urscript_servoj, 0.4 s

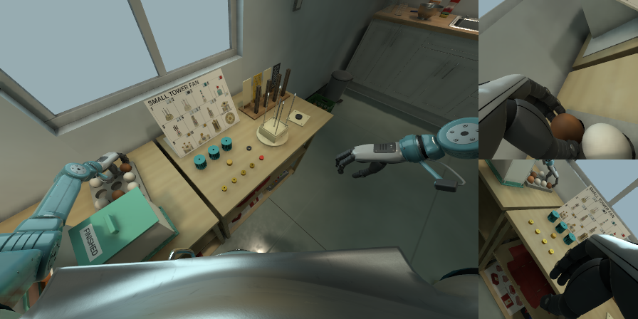R joints 2 104 -26 119 129 -31 -63, 340 -353 253, 3 2 -100, 51 86 3, 25, tips 15 27 125, 21 67 125, 5 67 125. L joints 24 36 -5 49 69 -32 -42, 537 510 46, 21 0 -98, -98 1 -21, 38, tips 15 -19 125, 22 -74 125, 4 -71 125. Torso joints 409. Base. Head -3 55. Camera 110 -4 674, 57 -3 -82, -5 -100 0
servoj([0.0313, 1.8110, -0.4558, 2.0835, 2.2518, -0.5455, -1.0959]) # right
rq_move(188) # right
set_thumb([0.015, 0.027, 0.125]) # right
set_index([0.021, 0.067, 0.125]) # right
set_middle([0.005, 0.067, 0.125]) # right
servoj([0.4261, 0.6362, -0.0838, 0.8493, 1.2022, -0.5578, -0.7368]) # left
rq_move(153) # left
set_thumb([0.015, -0.019, 0.125]) # left
set_index([0.022, -0.074, 0.125]) # left
set_middle([0.004, -0.071, 0.125]) # left
set_torso([0.409])
set_base([0.000, 0.000, 0.0000])
set_head([-0.0544, 0.9578])

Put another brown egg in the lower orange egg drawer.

servoj([0.0326, 1.8116, -0.4575, 2.0838, 2.2529, -0.5451, -1.0971]) # right
rq_move(187) # right
set_thumb([0.015, 0.026, 0.124]) # right
servoj([0.4150, 0.6462, -0.0848, 0.8799, 1.1832, -0.5658, -0.7003]) # left
rq_move(199) # left
set_thumb([0.016, -0.029, 0.123]) # left
set_index([0.021, -0.070, 0.125]) # left
set_middle([0.004, -0.070, 0.125]) # left
